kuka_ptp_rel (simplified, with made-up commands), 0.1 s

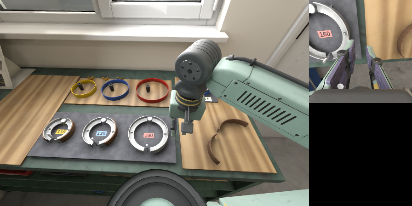R joints 92 102 -58 142 123 -99 62, 467 -69 107, 0 1 -100, -10 -99 -1, 22. Torso joints 564. Base. Camera 234 3 492, 67 3 -74, 4 -100 0

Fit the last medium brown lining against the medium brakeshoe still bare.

PTP_REL {A1 4.74, A2 0.41, A3 -1.28, A4 -1.60, A5 -0.71, A6 -0.10, A7 -5.89}
